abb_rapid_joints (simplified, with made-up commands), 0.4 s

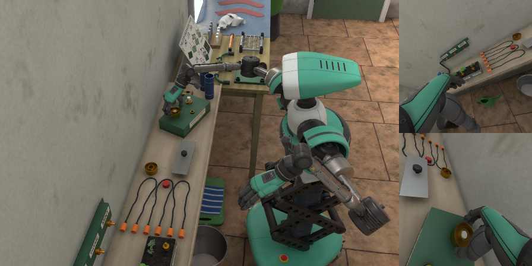R joints 72 68 -54 88 90 -63 -19, 589 -361 93, 1 -2 -100, 85 53 0, 52, tips 14 8 124, 25 75 125, 6 76 125, -10 43 56, -22 42 51. L joints 111 102 -53 117 100 -97 17, 351 429 334, 0 0 -100, -100 1 0, 96, tips 15 12 123, 21 -106 124, 4 -106 125, -13 -107 122, -28 -104 102. Torso joints 198. Base. Camera 607 1194 1316, -7 -75 -66, -99 11 -2
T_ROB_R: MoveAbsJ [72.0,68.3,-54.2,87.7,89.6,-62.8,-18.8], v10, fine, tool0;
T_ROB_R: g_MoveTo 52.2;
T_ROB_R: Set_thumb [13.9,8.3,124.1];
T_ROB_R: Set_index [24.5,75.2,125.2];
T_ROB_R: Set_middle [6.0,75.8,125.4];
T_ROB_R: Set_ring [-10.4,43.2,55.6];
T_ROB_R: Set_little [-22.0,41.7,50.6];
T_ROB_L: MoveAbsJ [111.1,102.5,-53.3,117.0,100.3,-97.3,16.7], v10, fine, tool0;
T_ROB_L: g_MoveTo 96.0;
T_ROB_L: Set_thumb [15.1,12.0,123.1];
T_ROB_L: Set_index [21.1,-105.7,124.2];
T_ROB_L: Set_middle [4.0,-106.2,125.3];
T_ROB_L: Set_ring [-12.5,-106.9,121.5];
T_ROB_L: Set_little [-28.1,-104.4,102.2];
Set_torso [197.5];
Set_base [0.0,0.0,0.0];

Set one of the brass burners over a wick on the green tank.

T_ROB_R: MoveAbsJ [73.5,68.1,-58.3,101.3,53.8,-72.8,47.4], v150, fine, tool0;
T_ROB_R: g_MoveTo 37.6;
T_ROB_R: Set_thumb [16.2,31.9,121.3];
T_ROB_R: Set_index [22.9,64.1,123.3];
T_ROB_R: Set_middle [6.0,62.2,121.5];
T_ROB_R: Set_ring [-10.7,43.6,55.4];
T_ROB_R: Set_little [-21.3,40.8,51.2];
T_ROB_L: MoveAbsJ [111.2,102.4,-53.1,116.9,100.3,-97.5,16.7], v10, fine, tool0;
Set_base [-0.1,-0.1,0.0];
